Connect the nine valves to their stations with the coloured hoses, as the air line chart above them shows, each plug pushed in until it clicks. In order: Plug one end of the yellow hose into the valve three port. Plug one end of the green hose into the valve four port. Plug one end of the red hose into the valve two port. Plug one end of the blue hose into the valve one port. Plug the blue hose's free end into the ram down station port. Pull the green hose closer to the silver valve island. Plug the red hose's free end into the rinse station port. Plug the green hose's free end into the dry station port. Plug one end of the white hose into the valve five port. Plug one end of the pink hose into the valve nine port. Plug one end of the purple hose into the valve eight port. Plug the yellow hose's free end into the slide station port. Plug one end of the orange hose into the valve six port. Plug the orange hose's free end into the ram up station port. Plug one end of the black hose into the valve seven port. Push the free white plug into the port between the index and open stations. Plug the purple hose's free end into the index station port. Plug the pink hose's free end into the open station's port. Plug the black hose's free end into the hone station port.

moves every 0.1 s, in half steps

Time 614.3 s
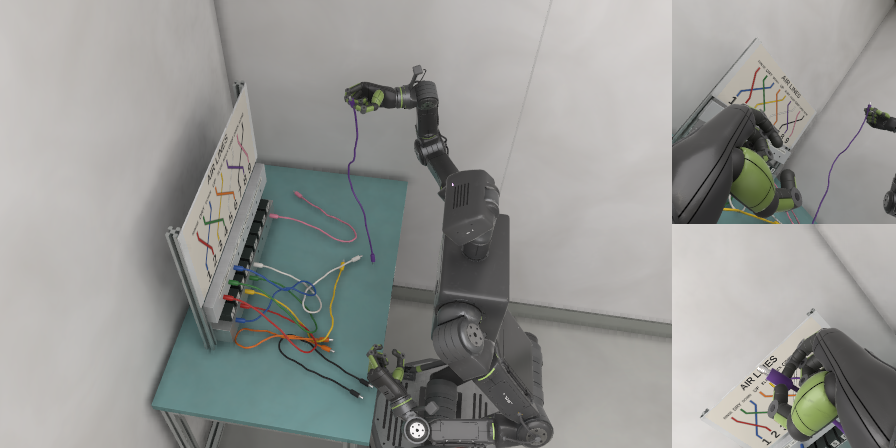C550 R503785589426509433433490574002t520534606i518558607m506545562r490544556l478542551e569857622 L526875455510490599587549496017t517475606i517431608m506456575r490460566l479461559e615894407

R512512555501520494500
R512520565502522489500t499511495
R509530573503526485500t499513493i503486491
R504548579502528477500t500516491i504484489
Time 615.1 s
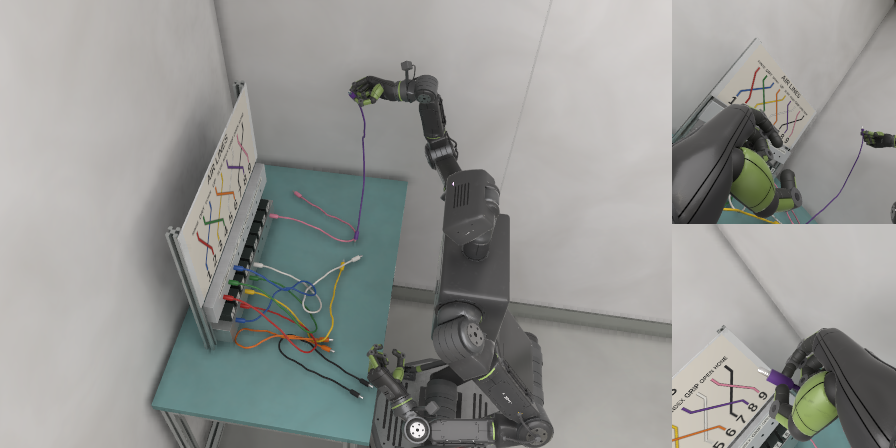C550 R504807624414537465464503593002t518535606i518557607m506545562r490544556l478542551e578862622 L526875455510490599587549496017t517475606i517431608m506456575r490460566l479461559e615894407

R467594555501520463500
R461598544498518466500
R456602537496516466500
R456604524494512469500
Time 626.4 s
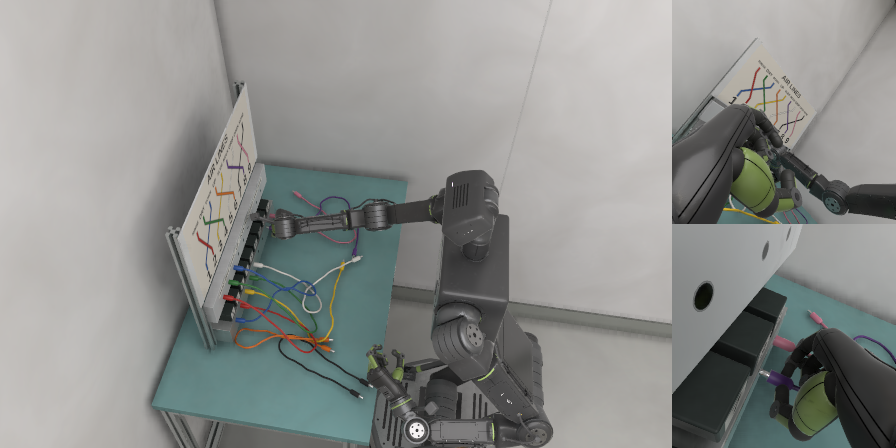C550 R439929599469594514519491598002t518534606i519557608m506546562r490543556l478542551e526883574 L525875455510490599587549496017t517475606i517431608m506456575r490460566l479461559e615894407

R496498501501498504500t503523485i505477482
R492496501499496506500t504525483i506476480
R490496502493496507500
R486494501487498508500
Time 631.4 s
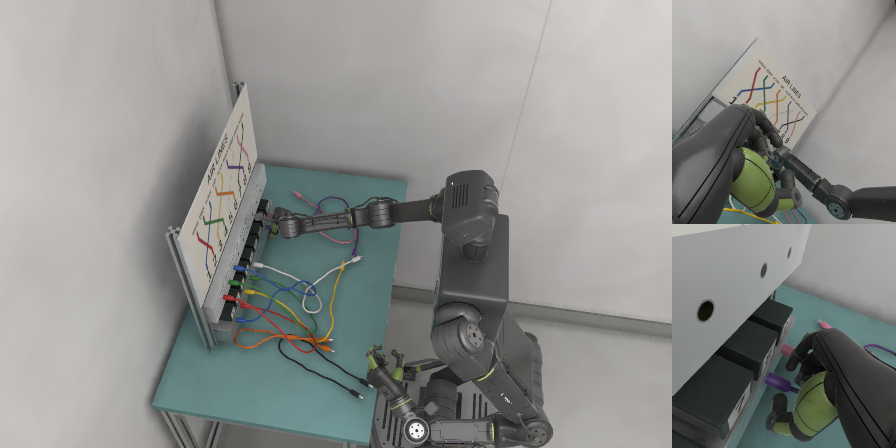C550 R437926599460591514509488599017t517525607i517570607m506543574r490541566l479539560e529885578 L525875455510490599587549496017t517475606i517431608m506456575r490460566l479461559e615894407

R520464496508474488500
R526460497512468486500
R534458498515462483500
R542456496516456479500e540488560
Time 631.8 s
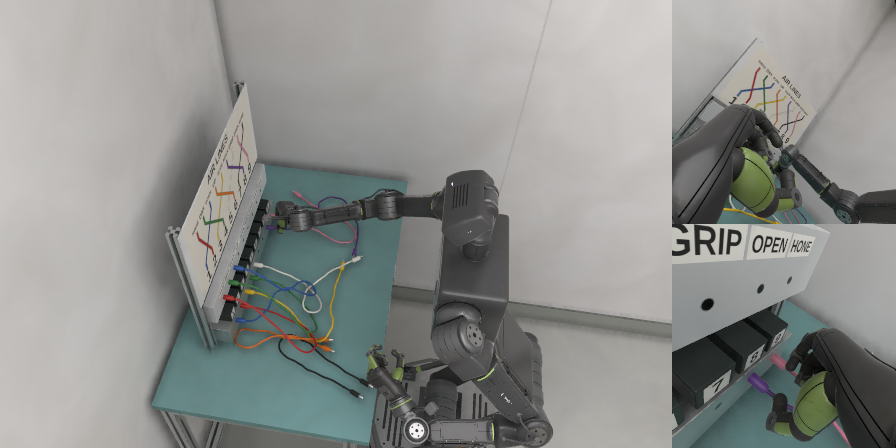C550 R443917598468594514482479596017t517525607i517570607m506543574r490541566l479539560e536886587 L525875455510490599587549496017t517475606i517431608m506456575r490460566l479461559e615894408

R546450496520452476500e543478565
R550448495524450477500
R553446492526448477500
R555448492526450475500
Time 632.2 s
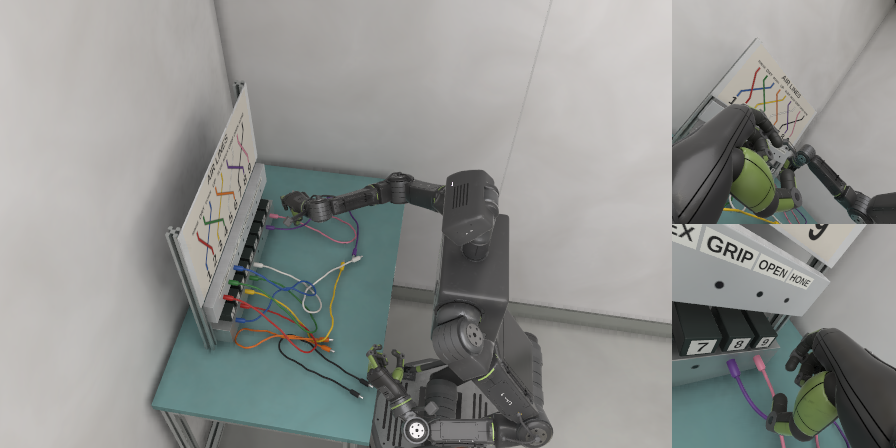C550 R455906597479595522444470577017t517525607i517570607m506543574r490541566l479539560e545881601 L525875455510490599587549496017t517475606i517431608m506456575r490460566l479461559e615894408

R557448491528450475500
R555446488528448476500
R554448482526446477500
R549450471525446479500e538450542
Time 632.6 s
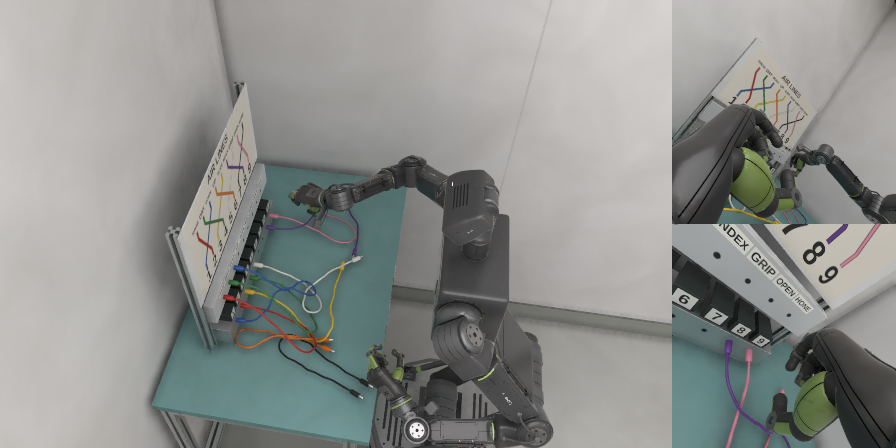C550 R467895594485593534414470542017t517525607i517570607m506543574r490541566l479539560e555872612 L525875455510490599587549496017t517475606i517431608m506456575r490460566l479461559e615894407

R545456459521446480500
R539462446517442483500
R533468437516442485500
R525474428512442486500
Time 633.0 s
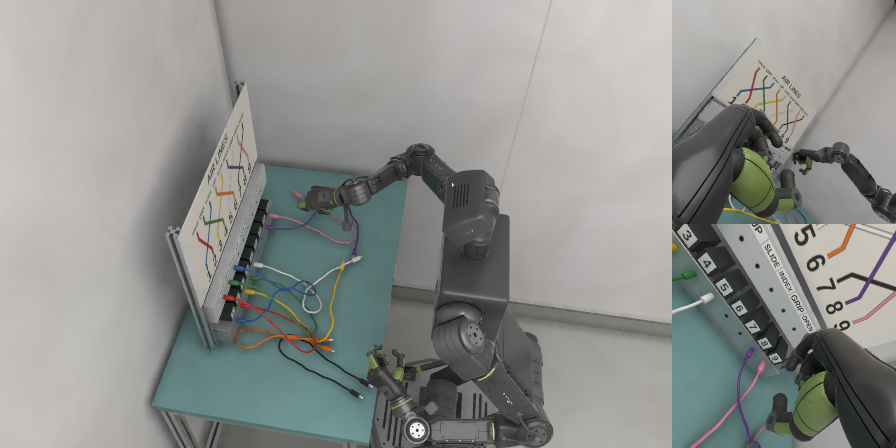C550 R475888583480590540402479499017t517525607i517570607m506543574r490541566l479539560e561864617 L526875455510490599587549496017t517475606i517431608m506456575r490460566l479461559e615894407

R521480417508440486500
R516486412502440489500
R511492406498442488500
R507494405492444489500
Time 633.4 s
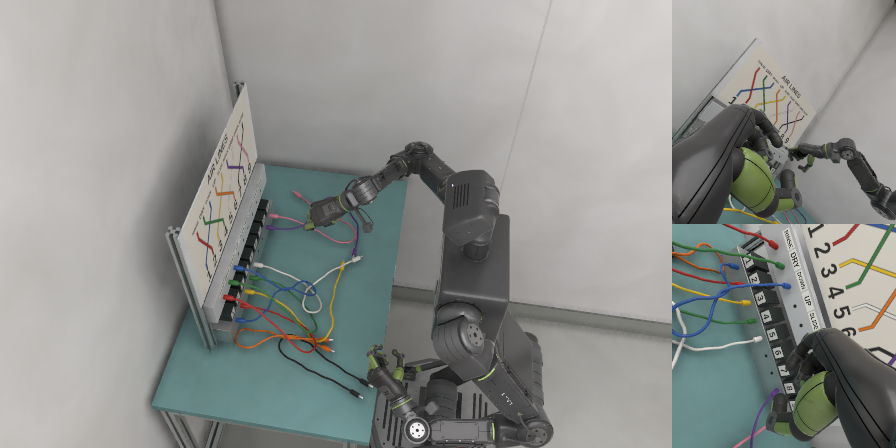C550 R478886563473591531411488456017t517525607i517570607m506543574r490541566l479539560e559862617 L526875455510490599587549496017t517475606i517431608m506456575r490460566l479461559e615894407

R502498400488446490500
R500500398484448489500e460506481
R497504395481452485500e451508475
R495506393478458482500
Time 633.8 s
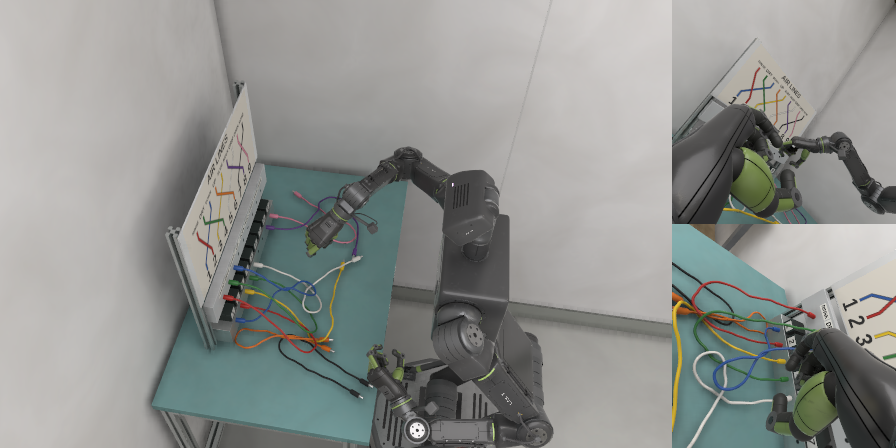C550 R478887540474596509432489427017t517525607i517570607m506543574r490541566l479539560e550863613 L526875455510490599587549496017t517475606i517431608m506456575r490460566l479461559e615894407

R495508393476462478500
R492512392475466474500
R492516392476470472500
R495522393480476467500
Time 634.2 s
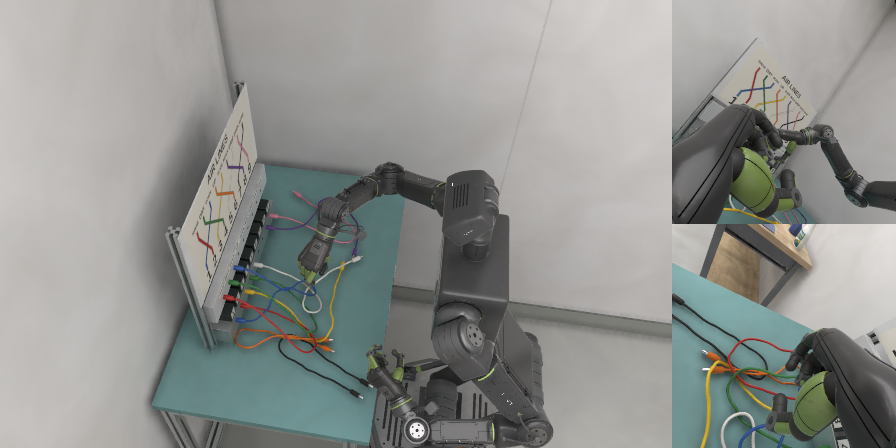C550 R477889518492599490448487416017t517525607i517570607m506543574r490541566l479539560e536868601 L525875455510490599587549496017t517475606i517431608m506456575r490460566l479461559e615894407

R495530397485480464500
R496544401493484461500
R496558413501490459500
R496574434511496459500
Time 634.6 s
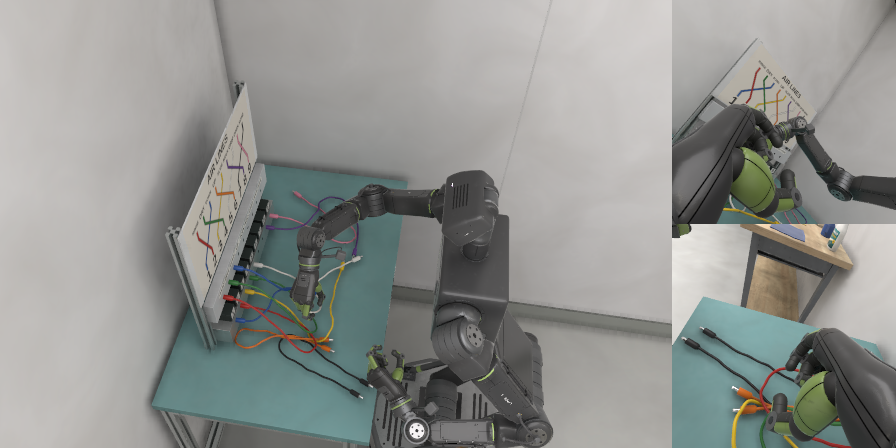C550 R477902494527595486456499410017t517525607i517570607m506543574r490541566l479539560e523873582 L525875454510490599587549496017t517475606i517431608m506456575r490460566l479461559e615894407

R496582458517500462500
R498580478520504468500
R500574488524506473500
R501562494523506480500
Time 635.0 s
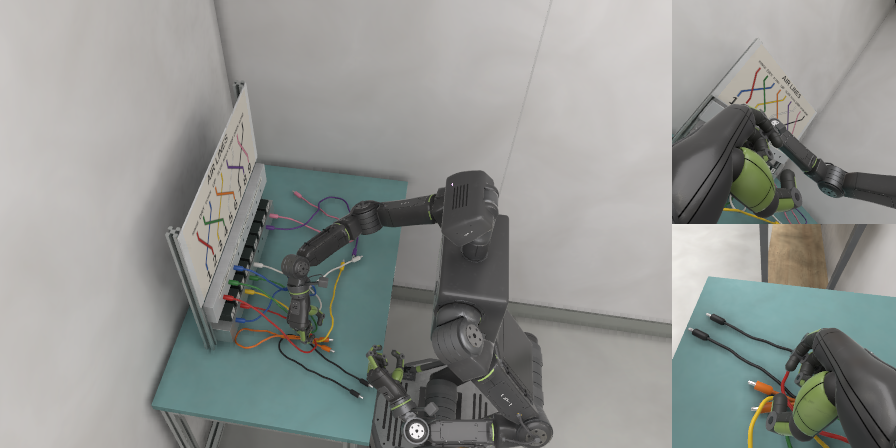C550 R478917490547588498456522413017t517525607i517570607m506543574r490541566l479539560e517875566 L525875454510490599587549496017t517475606i517431608m506456575r490460566l479461559e615894407

R499550496519504484500
R500540498514504489500
R502530498511504494500
R502516500508502497500
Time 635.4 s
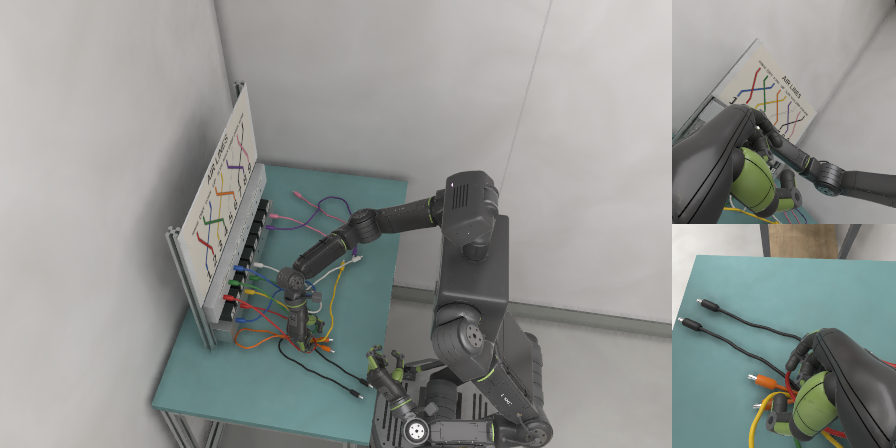C550 R478926489556583507456536418017t517525607i517570607m506543574r490541566l479539560e515875558 L525875454510490599587549496017t517475606i517431608m506456575r490460566l479461559e615894407

hold
hold
hold
hold
R504500499493500505500t499494500i499506500
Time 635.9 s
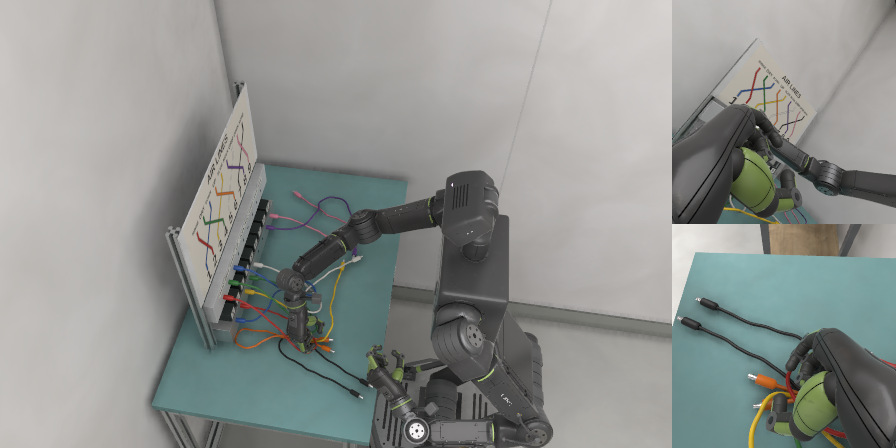C550 R478927489556582508456537418017t517525607i517570607m506543574r490541566l479539560e515875557 L525875454510490599587549496017t517475606i517431608m506456575r490460566l479461559e615894407

R505504495484500511500t498489503i498511503
R507508493479498516500e521522535
R510510490473498521500e525528538
R512510490470500524500
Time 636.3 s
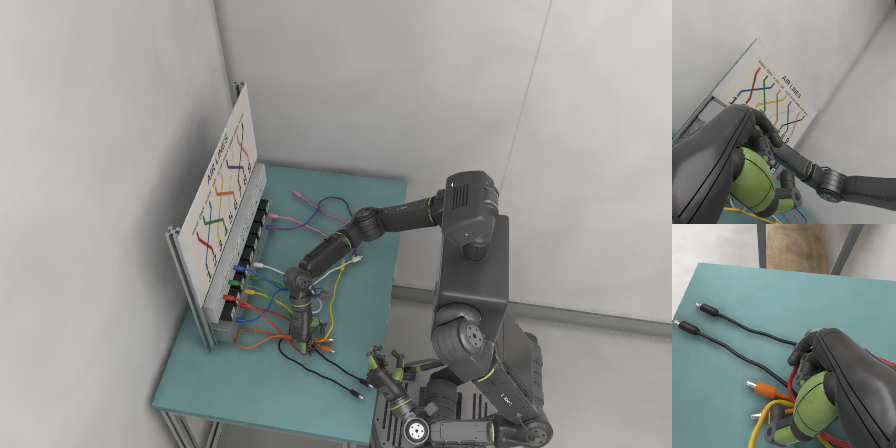C550 R479928487548588498455523414032t515515609i515580610m506543574r490541566l479539560e519880564 L525875454510490599587549496017t517475606i517431608m506456575r490460566l479461559e615894407

R510512488470500524500t500499500
R510516488469500522500
R510520488471500522500
R507524495481502516500
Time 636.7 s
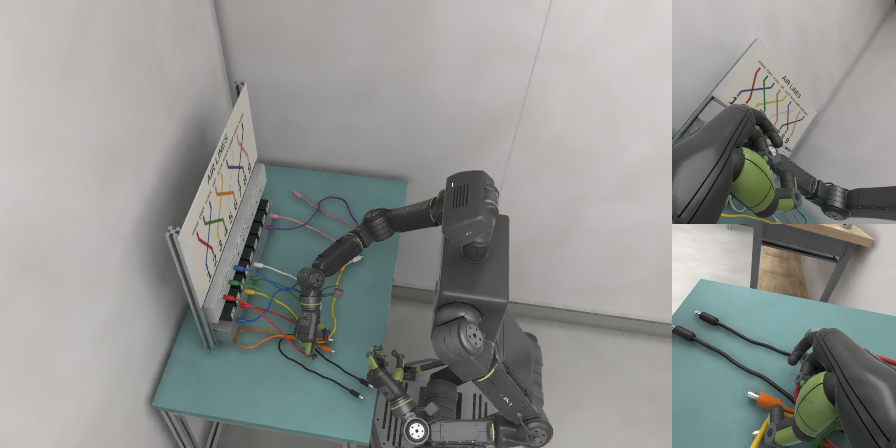C550 R480933483530592476454492412033t515514609i515580610m506543574r490541566l479539560e528889570 L525875454510490599587549496017t517475606i517431608m506456575r490460566l479461559e615894407

R504524497489502508500
R502522500494500503500
R502518500
R503518504
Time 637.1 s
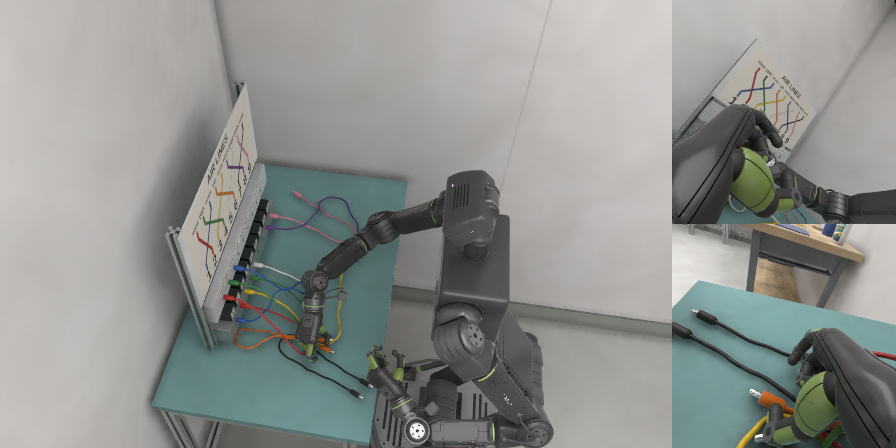C550 R480936482526592471454486413033t517514609i515580610m506543574r490541566l479539560e531892570 L526875454510490599587549496017t517475606i517431608m506456575r490460566l479461559e615894407

hold
Rt497499501
hold
hold
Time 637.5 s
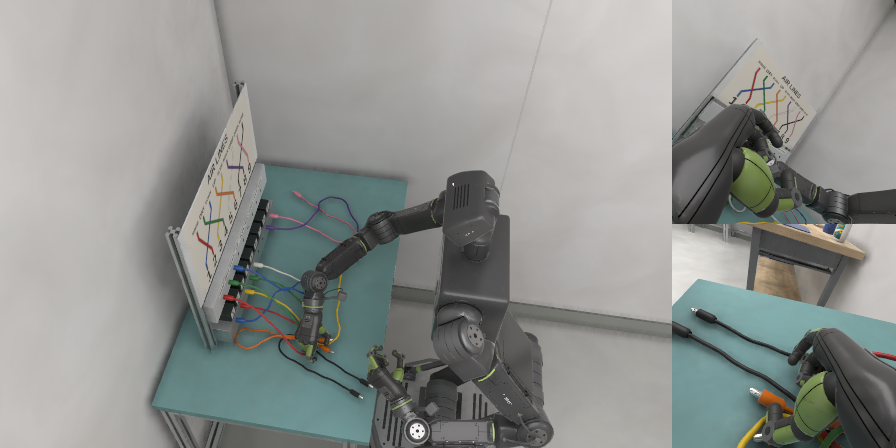C550 R480936482527592472454487412033t518514609i515580610m506543574r490541566l479539560e530892570 L526875454510490599587549496017t517475606i517431608m506456575r490460566l479461559e615894407

Rt496498501
Rt495498501
hold
Rt494498501
hold
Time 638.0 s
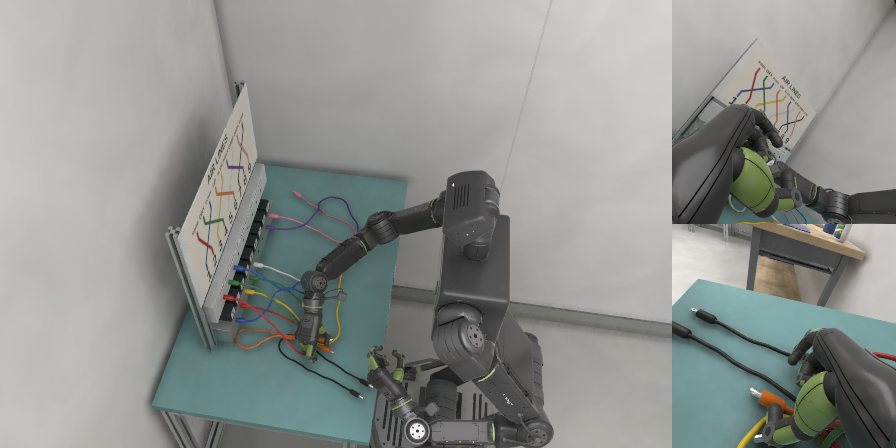C550 R480936482527592472453487412033t517514609i515580610m506543574r490541566l479539560e530891570 L526875454510490599587549496017t517475606i517431608m506456575r490460566l479461559e615894407

R505510505
R505504507t494498500
R506504513t494499500
R510506521
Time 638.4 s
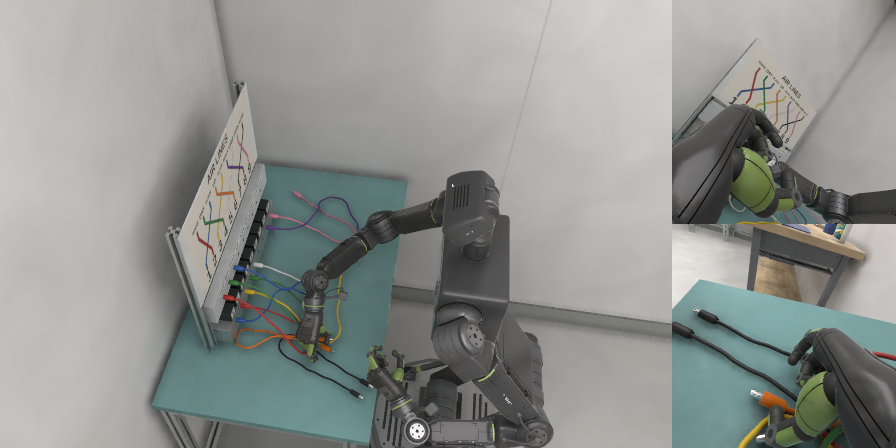C550 R481935482527592472454487412034t515513610i515580610m506543574r490541566l479539560e531892571 L525875454510490599587549496017t517475606i517431608m506456575r490460566l479461559e615894407

R516510530
R521512535
R521506535t498497501
R518498531t499495501
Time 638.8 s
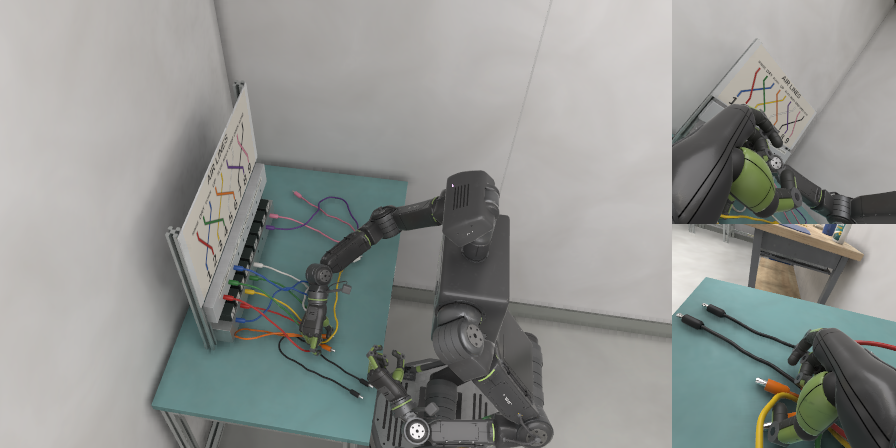C550 R484935489526592472454486413031t513516609i515580610m506543574r490541566l479539560e534892576 L525875454510490599587549496017t517475606i517431608m506456575r490460566l479461559e615894407

R510482519503500495500
R501468504508500490500t501496501
R491468494517498485500t503500500
R486480488527498479500t503502500
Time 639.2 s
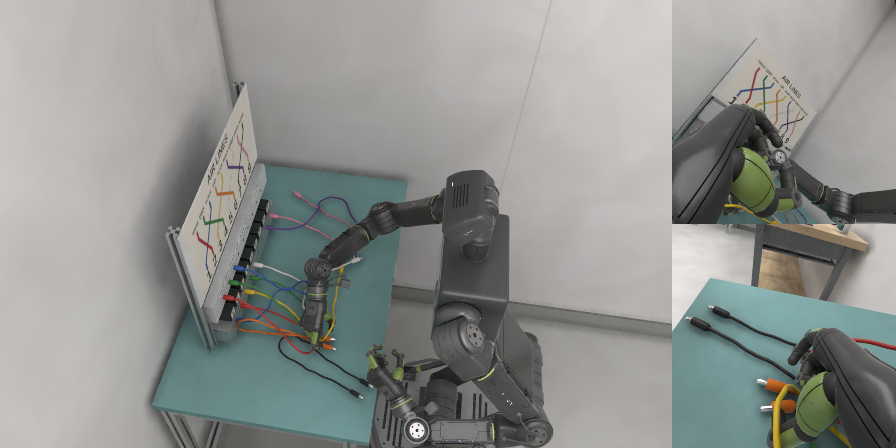C550 R484930491533592478453496412036t513511610i515580610m506543574r490541566l479539560e530888577 L525875455510490599587549496017t517475606i517431608m506456575r490460566l479461559e615894407

R482488489530500476500
R484492489530500476500
R486492490529500478500t501500500
R488494492525502481500
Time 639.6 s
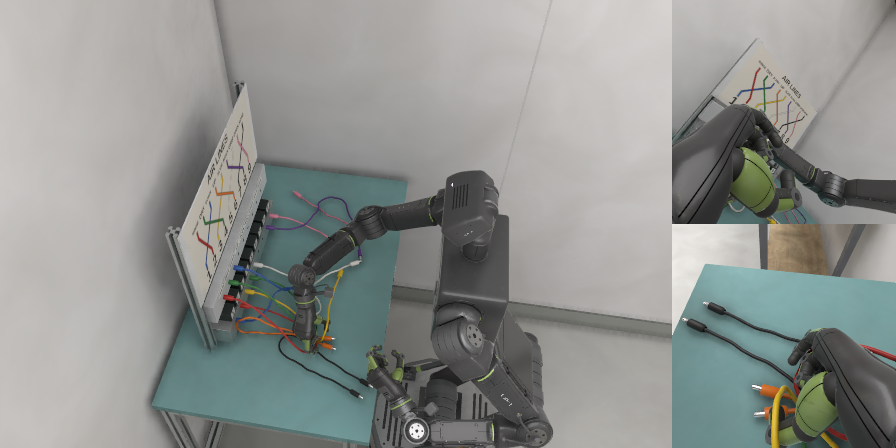C550 R481928489549587498455523414033t515513610i515580610m506543574r490541566l479539560e520880565 L525875454510490599587549496017t517475606i517431608m506456575r490460566l479461559e615894407

R489494496520502486500
R493494497514500489500
R498496498507500495500
hold
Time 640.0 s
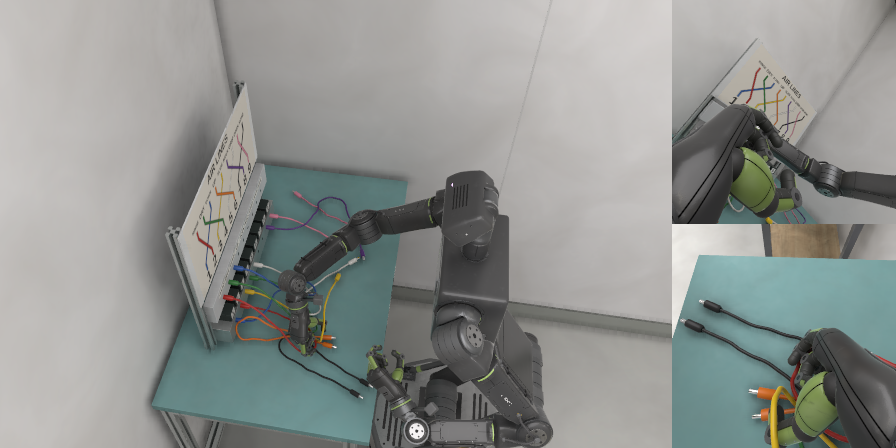C550 R479927488556582507457537418034t515513610i515580610m506543574r490541566l479539560e516876558 L525875454510490599587549496017t517475606i517431608m506456575r490460566l479461559e615894407

hold
Rt500500499
hold
hold
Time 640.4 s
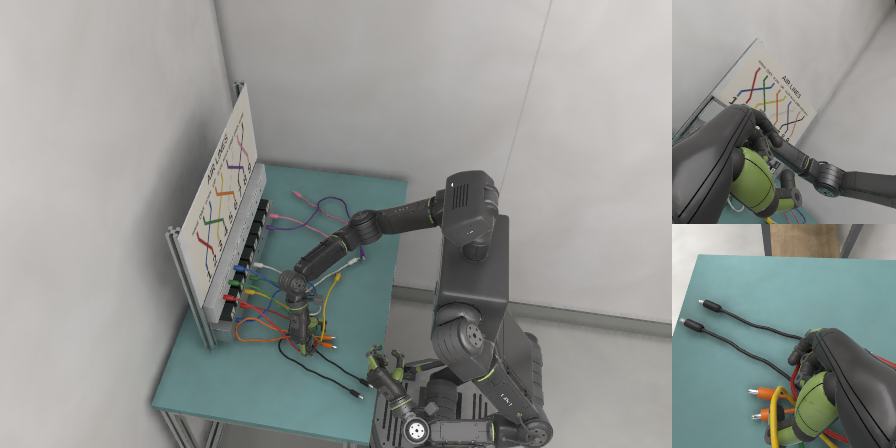C550 R479927488556583507457536418033t515514609i515580610m506543574r490541566l479539560e516876558 L525875454510490599587549496017t517475606i517431608m506456575r490460566l479461559e615894408

hold
R499498504501496504500
R497496505502494510500
R495496505501492514500t501499501e498490511
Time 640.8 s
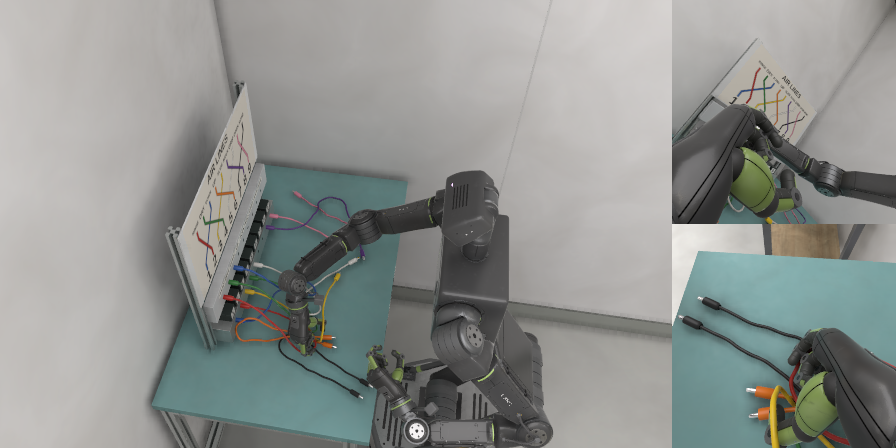C550 R479927489553584509457536417033t515514609i515580610m506543574r490541566l479539560e516876558 L525875454510490599587549496017t517475606i517431608m506456575r490460566l479461559e615894407

R493496505499488516500
R489494508498486521500
R489494508498486523500
R488492510499482527500
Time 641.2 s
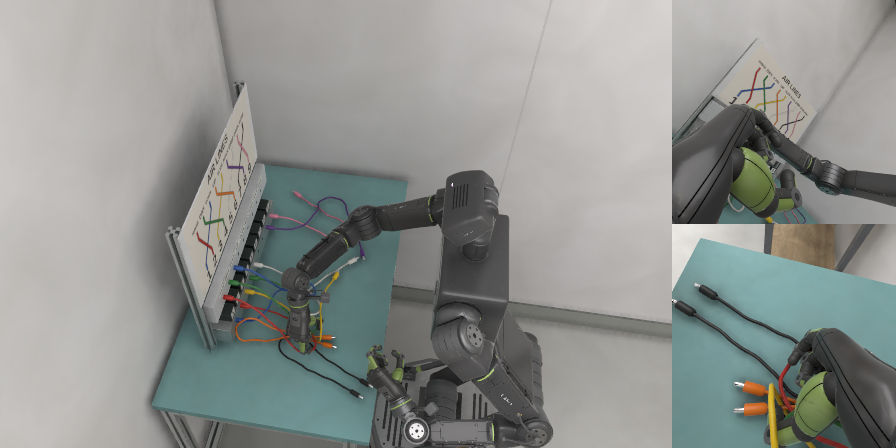C550 R476927490539591512461529413034t516513610i515580610m506543574r490541566l479539560e516874561 L525875454510490599587549496017t517475606i517431608m506456575r490460566l479461559e615894408

R487486508497480529500
R489476508496478525500
R493468507495480517500t499500500
R497464505496482509500
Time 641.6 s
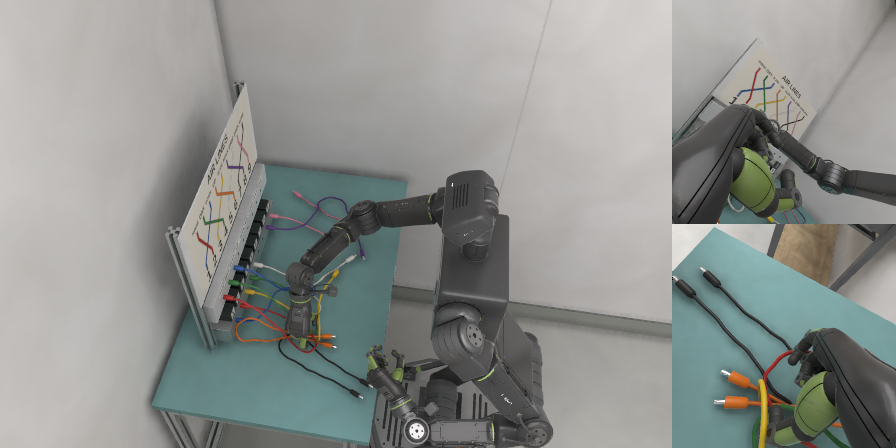C550 R472923491520597515471520406034t516513610i515580610m506543574r490541566l479539560e516873565 L525875454510490599587549496017t517475606i517431608m506456575r490460566l479461559e615894408

R498464502497484505500
R500468502498488500500
R502472502498490500500
R502478502498492500500
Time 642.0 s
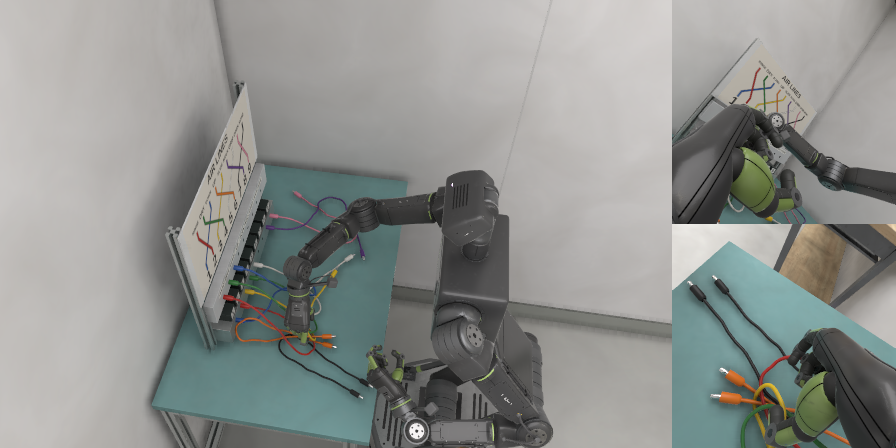C550 R472916491517598515480518404034t515513610i515580610m506543574r490541566l479539560e514870565 L525875454510490599587549496017t517475606i517431608m506456575r490460566l479461559e615894408

R502484502498494500500
R502490502
hold
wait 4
R501498504
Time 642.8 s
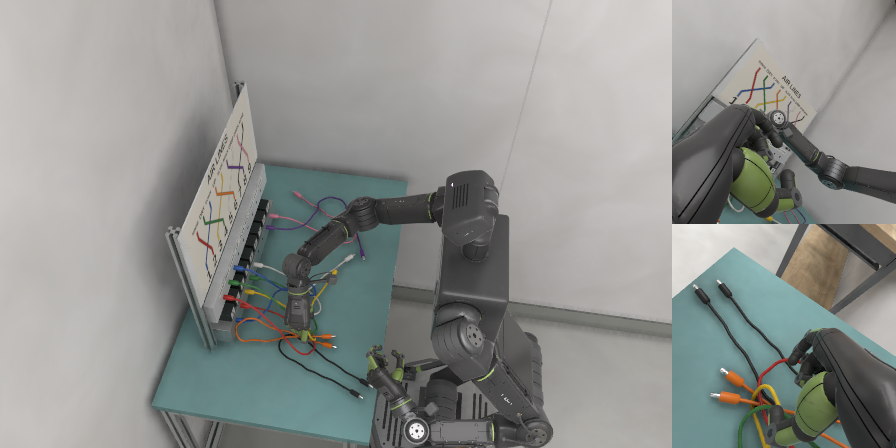C550 R472914491516598514483517403034t515513610i515580610m506543574r490541566l479539560e514869565 L525875454510490599587549496017t517475606i517431608m506456575r490460566l479461559e615894408

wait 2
R502498502
hold
R502498502502498500500t501505497i501494497
R502492502505494505500t501508499i500497500
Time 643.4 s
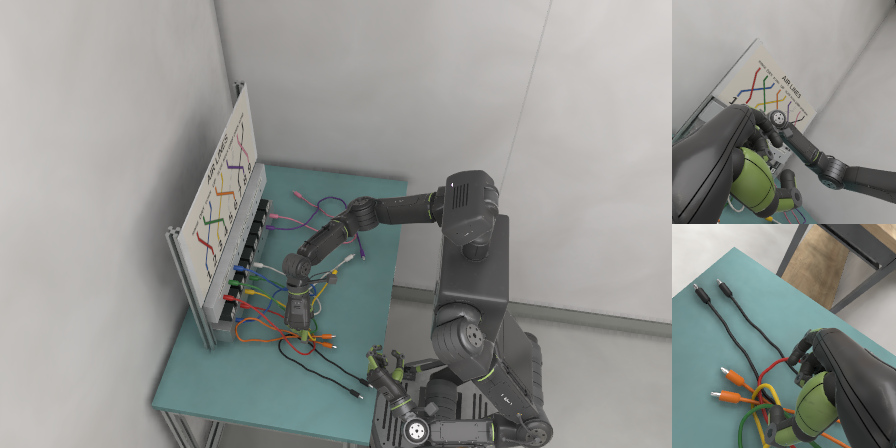C550 R472914492516598515483518403032t515514609i515579610m506543574r490541566l479539560e514869565 L525875454510490599587549496017t517475606i517431608m506456575r490460566l479461559e615894408

R502484502508488513500t501512498i502488497m500500498r500500498l500501498
R504478501511482518500t501508499i501493499m499500500r500499500l500501500
R504474499516478521500t501506497i502491495m500500499r500500499l500500499
R504468499519474527500t500499499i500499500m500500501r500500501l500500501
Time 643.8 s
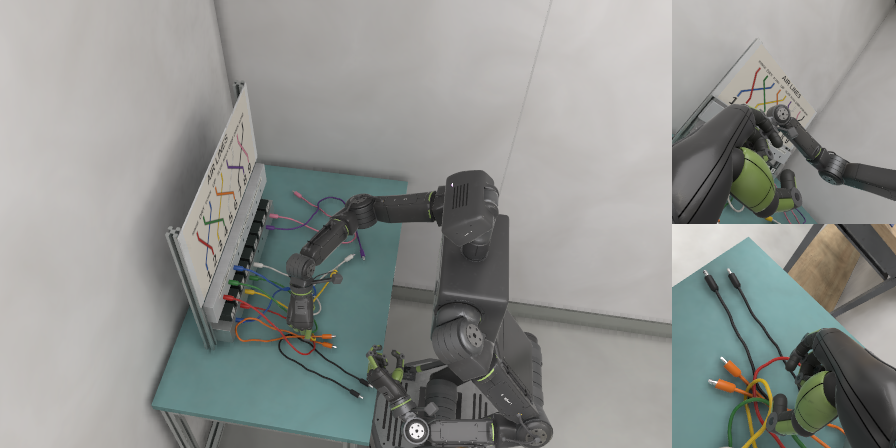C550 R472911492505597523491523403017t516524607i517570608m506543573r490540566l479539559e512865564 L525875454510490599587549496017t517475606i517431608m506456575r490460566l479461559e615894408

R504462499524470532500t500498500e485454495
R504458499529466535500t500499501
R504454499532462539500t501508498i502491497m500500499r500500499l501500499
R505452503532462539500t500501500i500501500m500500501r500499500l501500500
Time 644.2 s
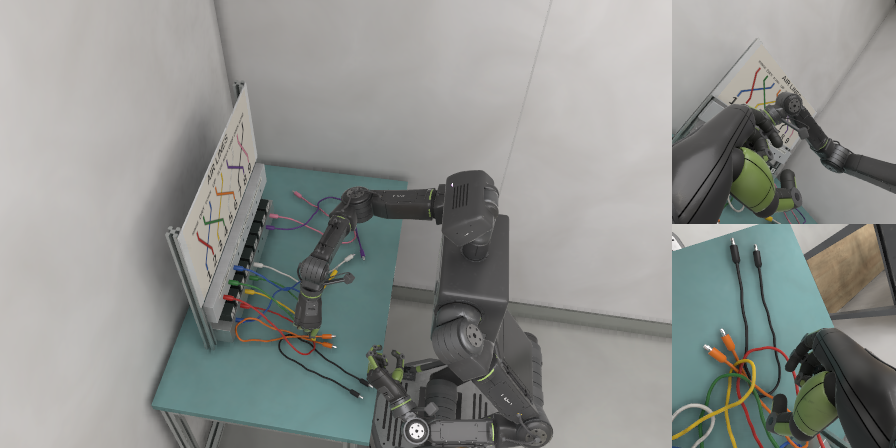C550 R470901492469586540507545411015t517525606i517567607m506543574r490540566l479539559e509855562 L525875454510490599587549496017t517475606i517431608m506456575r490460566l479461559e615894408

R507452505534460539500t500499500i499502500
R508454513537458538500i499505502m500500501r500500501l500500501
R508456521539458535500
R510462535541458533500
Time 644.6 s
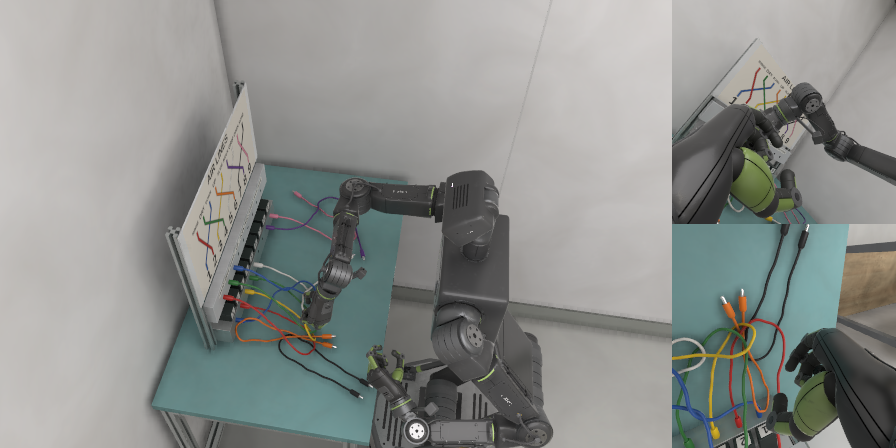C550 R470890494434560545516570431016t517525606i517569608m506543575r490540566l479539560e508844561 L525875454510490599587549496017t517475606i517431608m506456575r490460566l479461559e615894408

R515472548544460529500
R519480558548460520500
R518488564551462513500
R519496572550464505500e512458530
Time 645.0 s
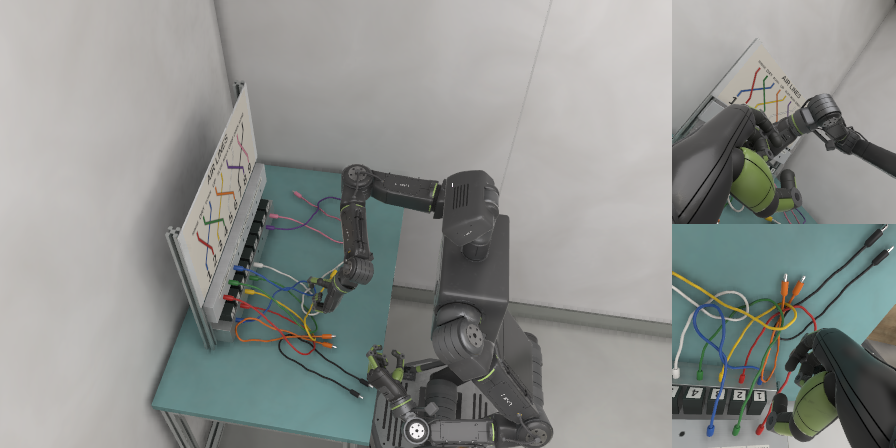C550 R472884504415535539519590460017t517525606i517569608m506543575r490540567l479539560e509835566 L525875454510490599587549496017t517475606i517431608m506456575r490460566l479461559e615894408

R523502579550466497500
R525508589548470485500
R526514595544478476500
R526522597534488465500
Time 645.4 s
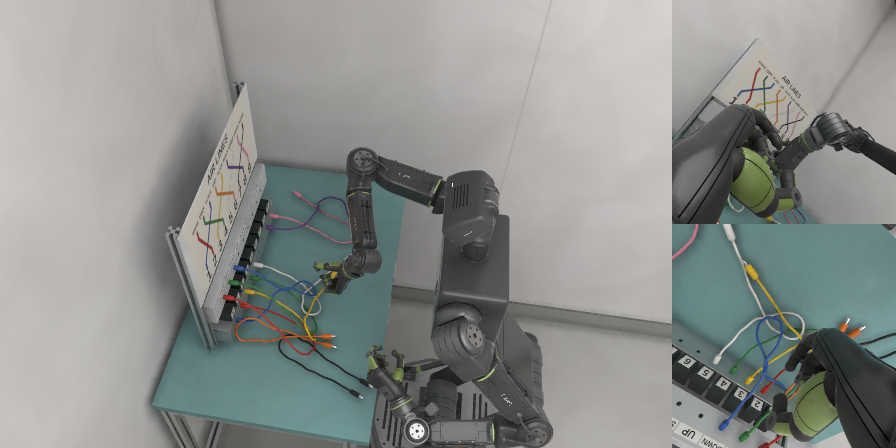C550 R477885521408528527529596502017t517525606i517569608m506543575r490540567l479539560e513828577 L525875454510490599587549496017t517475606i517431608m506456575r490460566l479461559e615894408

R523530593525500457500
R522540587515514450500
R520550576505526450500
R515560558497534452500
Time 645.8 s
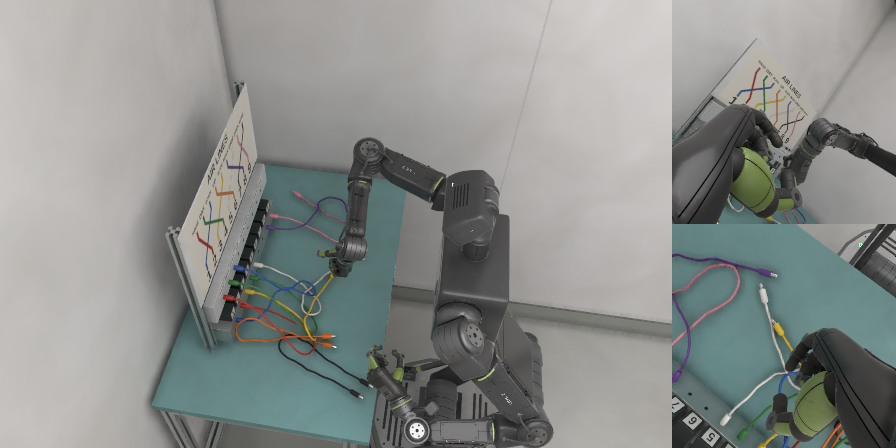C550 R483896543426555538563577513017t517525606i517569608m506543575r490540567l479539560e518830587 L525875455510490599587549496017t517475606i517431608m506456575r490460566l479461559e615894408

R512568543491540453500
R509570525488544459500
R505568513490546465500
R501564506491544473500
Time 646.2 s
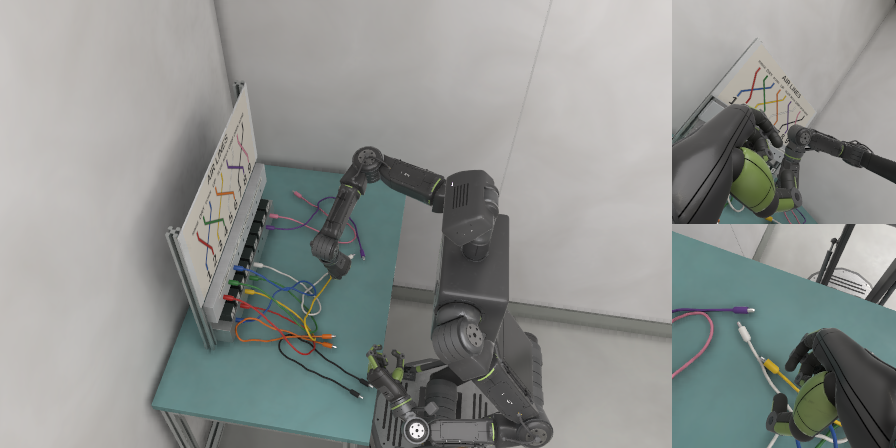C550 R486912550462577552583553484017t517525606i517569608m506543575r490540567l479539560e518841587 L525875455510490599587549496017t517475606i517431608m506456575r490460566l479461559e615894408

R501556504494540479500e493542483
R501548504495534483500e493532483
R500540502497528486500
R500532502498522490500
